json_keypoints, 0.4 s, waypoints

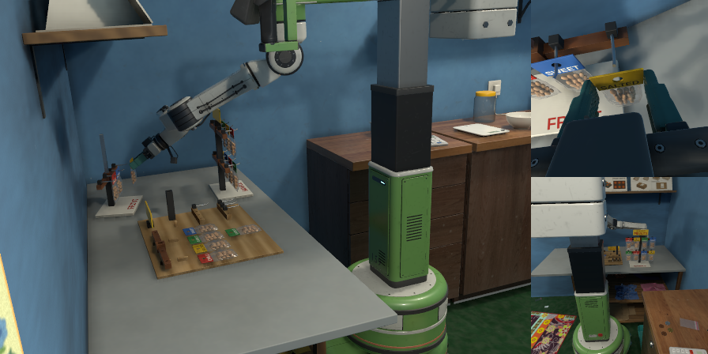R 796 -498 944, 79 -21 -57, -26 -96 -1, 52. Base. Camera 899 1550 1459, -29 -91 -29, -95 31 -6
{"arm": {"points": [700.6, -473.0, 1013.1, 805.1, -463.9, 944.6, 786.2, -533.1, 944.2]}, "base": [0.0, 0.0, 0.000]}

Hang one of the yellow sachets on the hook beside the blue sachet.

{"arm": {"points": [716.0, -474.0, 1010.6, 819.7, -466.3, 941.2, 801.0, -534.0, 941.2]}, "base": [0.3, 0.0, 0.000]}
